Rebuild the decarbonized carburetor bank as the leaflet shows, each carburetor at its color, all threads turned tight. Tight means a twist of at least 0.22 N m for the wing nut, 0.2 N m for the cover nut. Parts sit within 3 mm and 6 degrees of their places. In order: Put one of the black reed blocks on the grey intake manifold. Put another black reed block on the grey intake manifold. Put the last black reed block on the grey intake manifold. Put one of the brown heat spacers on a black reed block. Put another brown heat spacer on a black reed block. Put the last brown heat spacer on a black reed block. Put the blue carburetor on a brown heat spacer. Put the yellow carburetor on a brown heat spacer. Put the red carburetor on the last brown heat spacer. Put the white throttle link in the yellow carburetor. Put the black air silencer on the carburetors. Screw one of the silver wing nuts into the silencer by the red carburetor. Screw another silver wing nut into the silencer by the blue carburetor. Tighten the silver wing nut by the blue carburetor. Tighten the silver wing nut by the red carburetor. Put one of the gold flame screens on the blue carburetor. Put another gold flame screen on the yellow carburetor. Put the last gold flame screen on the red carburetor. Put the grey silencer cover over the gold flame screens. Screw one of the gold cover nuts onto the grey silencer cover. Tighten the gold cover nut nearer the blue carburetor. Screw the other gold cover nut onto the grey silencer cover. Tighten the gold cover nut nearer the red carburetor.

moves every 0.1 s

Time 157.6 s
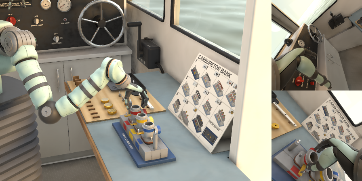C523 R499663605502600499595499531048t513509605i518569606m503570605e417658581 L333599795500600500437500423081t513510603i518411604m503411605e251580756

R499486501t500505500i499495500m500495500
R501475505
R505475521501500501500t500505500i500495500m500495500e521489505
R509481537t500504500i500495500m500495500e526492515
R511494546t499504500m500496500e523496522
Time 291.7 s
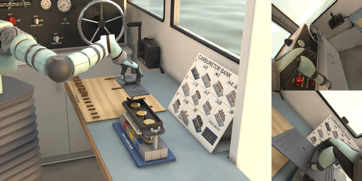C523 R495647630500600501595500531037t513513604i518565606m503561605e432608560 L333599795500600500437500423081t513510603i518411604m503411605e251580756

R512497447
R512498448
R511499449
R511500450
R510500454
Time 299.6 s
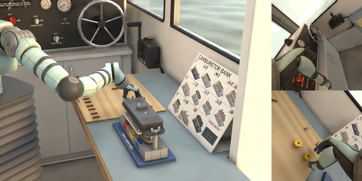C523 R494682652500600500588500547037t513515605i518564606m503564605e439632575 L333599795500600500437500423081t513510603i518411604m503411605e251580756

R498503504
R496507508
R497508506
R498508503
R499508500
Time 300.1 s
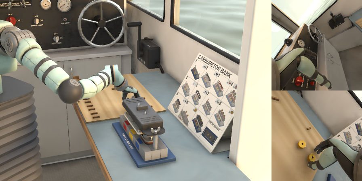C523 R494686655500600500588500547037t513515605i518564606m503564605e438636577 L333599795500600500437500423081t513510603i518411604m503411605e251580756

R499508499
R499505499
hold
R499499500499500500500
hold
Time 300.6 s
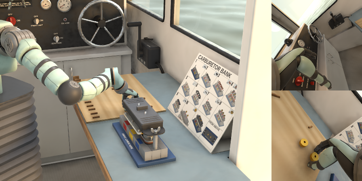C523 R493689654500600500588500547037t513515605i518564606m503564605e438637578 L333599795500600500437500423081t513510603i518411604m503411605e251580756

hold
Rt500503500i500496500m500497500
Rt500505500i500493500m500495500
Rt500505500i500493500m500495500
Rt500505500i500493500m500495500
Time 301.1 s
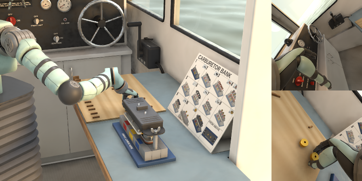C523 R493689655500600499588500547028t513518605i518558606m504560605e438637578 L333599795500600500437500423081t513510603i518411604m503411605e251580756

Rt500505500i500493500m500495500
Rt500505500i500493500m500495500
Rt500500499i500498499m500495500
Rt500500499m500495500
Rt501505499i499494499m500500499
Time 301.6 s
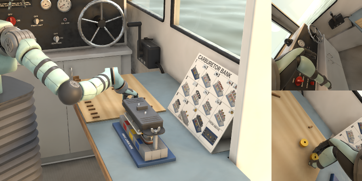C523 R493689655500600499588500547022t512519605i518554606m503554606e438637578 L333599795500600500437500423081t513510603i518411604m503411605e251580756

Rt501511498i499492498m500500499
Rt501513498i499491498m500499499
hold
Rt500509499i500494499m500496499
Rt500508498
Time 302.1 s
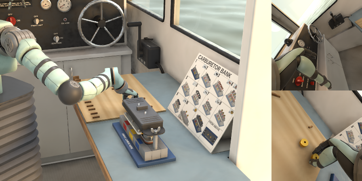C523 R493689655500600499588500547018t513522605i518550606m503555605e438637578 L333599795500600500437500423081t513510603i518411604m503411605e251580756

hold
hold
R500489496
R501479492
R502470483500498500500
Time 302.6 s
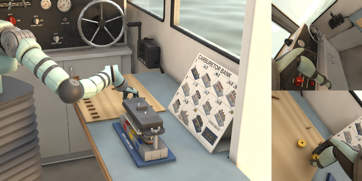C523 R494684653500600499588500547017t512522605i518550606m503555605e438634576 L333599795500600500437500423081t513510603i518411604m503411605e251580756

R504463475500497500500
R505459470500497500500t501510497
R505456469500497500500t501511497i499496498m500495498
R505455469500497500500i499496498e490469480
R506457468500497500500m501493497e487478482
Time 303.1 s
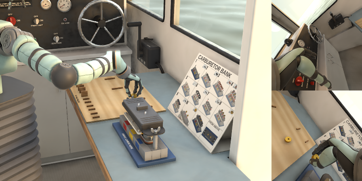C523 R496662637500600500585500553015t513524604i518547605m503555606e435614564 L333599795500600500437500423081t513510603i518411604m503411605e251580756

R507464463500497500500e484489483
R508472457499496500500t500510498
R509481451499495500500
R510488447500495500500
R510492446500495500500
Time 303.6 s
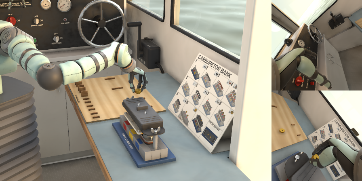C523 R501649614500600500580500560015t512524604i518547605m503555605e425613555 L333599795500600500437500423081t513510603i518411604m503411605e251581756

R510493446499495500500
R510494447499496500500
R509496450499496500500
R508500455499496500500
R506504462499497500500
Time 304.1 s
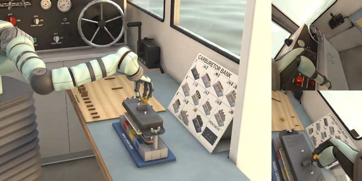C523 R506647586500600500574500567015t512524604i518547605m503555605e421616553 L333599795500600500437500423081t513510603i518411604m503411605e251580756

R504508474499498500500
R503510484
R501506492500499500500
Rt499509498i500499500
Rt499507498i501500500m500494497
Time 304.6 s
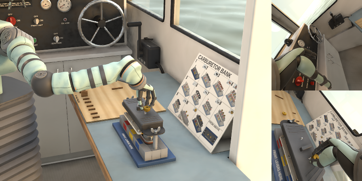C523 R508651578500600500572500569015t512524604i518547605m503555605e421618554 L333599795500600500437500423081t513510603i518411604m503411605e251580756

R498498500499501500500
hold
R499498500500500500500i499499500
hold
Rm501493498
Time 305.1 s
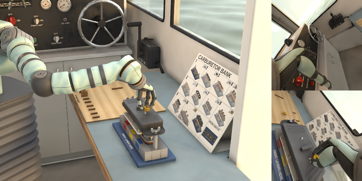C523 R508651578500600499573500569015t512524604i518548605m503556605e421618554 L333599795500600500437500423081t513510603i518411604m503411605e251580756

Rt500508498
hold
hold
Ri500498499
Rt500509498
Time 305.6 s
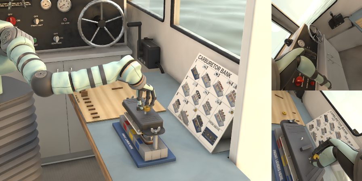C523 R508651578500600499573500569015t512524604i518548605m503556605e421618554 L333599795500600500437500423081t513510603i518411604m503411605e251580756

R499498501m500492497
hold
hold
Rm501492497
Rt500510498
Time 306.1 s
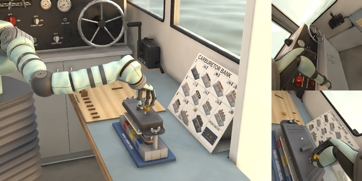C523 R508651578500600499573500569015t512524604i518547605m503555605e421618554 L333599795500600500437500423081t513510603i518411604m503411605e251580756

Rt500510497
hold
hold
hold
R499495501499500498500
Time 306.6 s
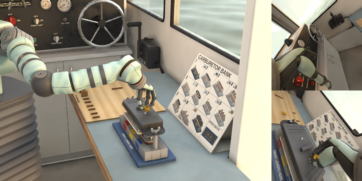C523 R508651578500600499573500569015t512524604i518547605m503556605e421618554 L333599795500600500437500423081t513510603i518411604m503411605e251580756

R498493502497500496500
R497494503496500495500
R498496504496500495500
R498500503496500496500
R498503502497500497500
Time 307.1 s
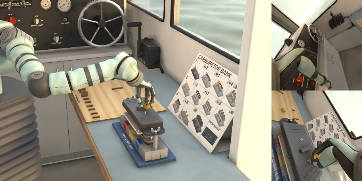C523 R507650580508599492573499568015t512524604i518547605m503556605e418619552 L333599795500600500437500423081t513510603i518411604m503411605e251580756

R499502501
hold
hold
hold
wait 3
R498499499501500501500
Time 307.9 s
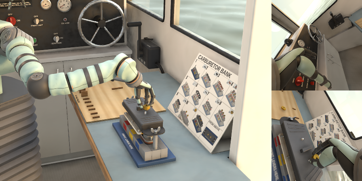C523 R507651580509599492573499569015t512524604i518547605m503556605e418619552 L333599795500600500437500423081t513510603i518411604m503411605e251580756

R497501499502500502500
R498503499
R499504500500500500500
R499505500
R499505500
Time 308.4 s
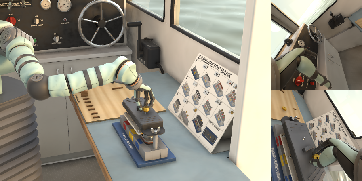C523 R507653580508599493573499569015t512524604i518547605m503555605e418620553 L333599795500600500437500423081t513510603i518411604m503411605e251580756

R500505499
R500504498500501500500
R501502499500508500500
R502502499500515500500
R502502499500517500500
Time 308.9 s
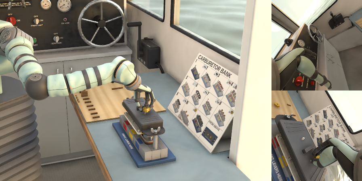C523 R507654580507599492582499557006t512530603i518546605m503551603e417620552 L333599795500600500437500423081t513510603i518411604m503411605e251581756

R502500499500518500500t501508498i499495498m500497499
R501498500500518500500i499495498m500501501
R500498501500518500500t501494503i500501502m500502503
R500498500500518500500t500496503i501501502m500499502e501497500
R501498500500518500500t500499502i501499501m500497501
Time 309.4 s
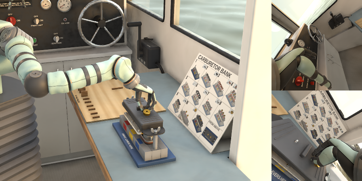C523 R508654580503599490597499525006t513529604i518545605m503550605e416617551 L333599795500600500437500423081t513510603i518411604m503411605e251580756

R501498500500518500500t500503501i500496500m500495500
R500499499500513500500t500505500m500495500
R500498500500506499500t500505500m500495500
Rm500499500
Rt500506498i500496498m500498499
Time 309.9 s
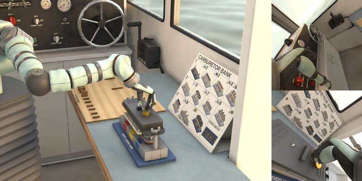C523 R509654580502599489600499510000t513534605i518543606m503544605e418616551 L333599795500600500437500423081t513510603i518411604m503411605e251580756

Rt501510496i499493497m500497498
R499497500t501510496i499493497
R499490499t501501499i500501500m500504500
R499485497500498500500t501487501i501515502m500513501
R499488496501493500500t501479501i500518501m500516501
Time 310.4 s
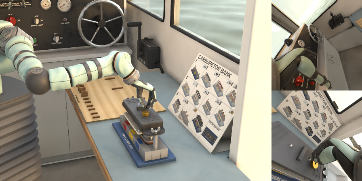C523 R509651579503599490599499513007t513530604i518549606m503550605e417615551 L333599795500600500437500423081t513510603i518411604m503411605e251580756

R500493495502488501500i500518500m500515501
R500496493502484502500i500511499m500511500
R500497491502483502500
R499497491503483502500
R499496491503482501500
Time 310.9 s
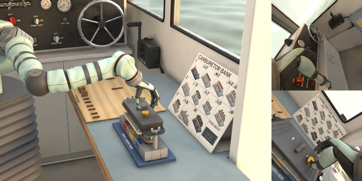C523 R509649575502600495591501542036t513515605i518564606m503564605e417616551 L333599795500600500437500423081t513510603i518411604m503411605e251580756

R500496492502482501500
R500497492502484501500
R500497493502486501500
R500497495502488501500
R499497496501491501500
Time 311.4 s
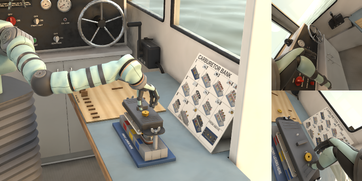C523 R509648572501600500576500565037t513515605i518564606m503564605e421617554 L333599795500600500437500423081t513510603i518411604m503411605e251580756

R499497497500494501500
R499498498500497500500
hold
hold
R499498500500500500500
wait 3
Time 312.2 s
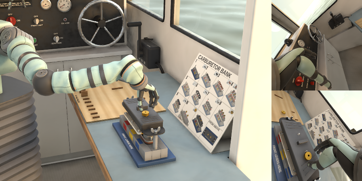C523 R509648571500600500573500569037t513515605i518564606m503564605e423617554 L333599795500600500437500423081t513510603i518411604m503411605e251580756

R499498501500503500500
R498499501500507500500
R498500502500511500500
R498501502500514500500
R497501503500515500500
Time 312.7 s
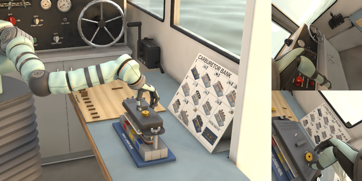C523 R508649572500600500584500554037t513515605i518564606m503564605e419617553 L333599795500600500437500423081t513510603i518411604m503411605e251580756

R497501503500515500500
R498500502500514500500
R499500502500512500500
R499500501500509500500
R499500501500506500500
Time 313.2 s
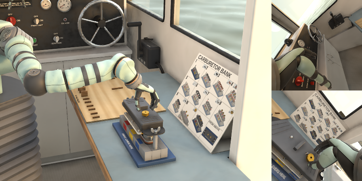C523 R508650573500600500594500534037t513515605i518564606m503564605e416616550 L333599795500600500437500423081t513510603i518411604m503411605e251580756

R499502501500504500500
R498506501
R498509500
R499509500
R500504500
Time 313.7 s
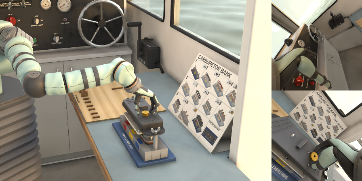C523 R508654573500600500595501531037t513515605i518564606m503564605e415617550 L333599795500600500437500423081t513510603i518411604m503411605e251580756

hold
hold
Rt500504500i500496500m500497500
Rt500506500i500494500m500495500
R499499500t500506500i500494500m500495500
Rt500505500i500493500m500495500
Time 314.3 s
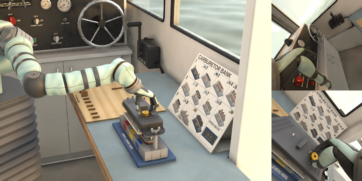C523 R508655573500600500595501531026t513520605i518558606m503559605e415618551 L333599795500600500437500423081t513510603i518411604m503411605e251580756

Rt500505500i500493500m500495500
Rt500505500i500493500m500495500
R499498500t500500499i500499499m500495500
Rt500500499m500497500
Rt501507498i499493498m500500499
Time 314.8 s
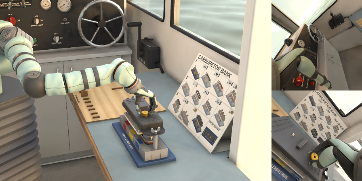C523 R508655573500600500595501531022t513520605i518555605m503554606e415618551 L333599795500600500437500423081t513510603i518411604m503411605e251580756

Rt501513498i499491498m500499499
Rt501512498
Rt501508499i500494499m500499500
Rt501508498i500492498
Rt501509498m500498499
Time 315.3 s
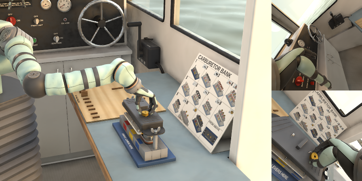C523 R508655573500600500595500531020t512522605i518554606m503555605e415618551 L333599795500600500437500423081t513510603i518411604m503411605e251580756

Rt501510498i499491498
R499497500
R499491501500498500500
R499484502500495500500
R499484503500490500500
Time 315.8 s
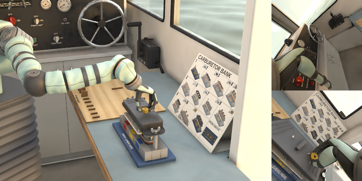C523 R508651574500600500593501537020t512522605i518554606m503554605e416616550 L333599795500600500437500423081t513510603i518411604m503411605e251580756

R499488505500486500500t502511497
R500493506500484500500t502512497i500490497
R500495506500484500500t502513497
R499497505500485500500i499489496m500498499
R499499504500487500500
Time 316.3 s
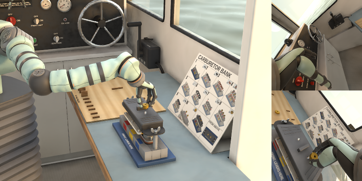C523 R508648577500600499578501562019t512522605i518554606m503554605e420616553 L333599795500600500437500423081t513510603i518411604m503411605e251580756

R499502503500491500500
R499504503500494500500
R499502502500496500500
Rt503512497i500491497
Rt502510498i500492498m501499500
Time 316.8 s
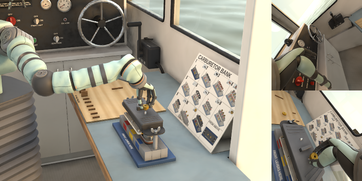C523 R508650578500600499573501569019t512522605i518554606m503554604e422617554 L333599795500600500437500423081t513510603i518411604m503411605e251580756

hold
hold
Rm500499500
hold
hold
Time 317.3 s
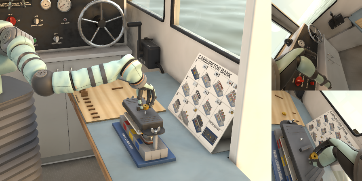C523 R508650578500600499573501569020t512522605i518555606m503555605e422617554 L333599795500600500437500423081t513510603i518411604m503411605e251580756

R499500499502500499500
R499501498503500499500
R499502499
R499503500
R500504500
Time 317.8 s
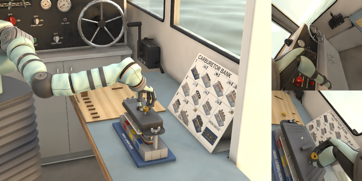C523 R508652578500600502573498569020t512522605i518555606m503555605e421619554 L333599795500600500437500423081t513510603i518411604m503411605e251580756

R500504500
R499503500
R499500500500502500500
R499499500500508500500
R499499500500516500500
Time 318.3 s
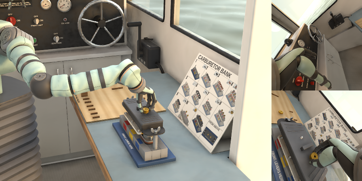C523 R508654578500600502579498562020t512522605i518554606m503555605e420620554 L333599795500600500437500423081t513510603i518411604m503411605e251580756

R499499500500525500500
R500499500500533500500t504510498
R500498500500536500500t504511497i499490497m500498499e492490493
R499498500500533499500t504512497
R500499500500520499500t504513497i499489497m500497499
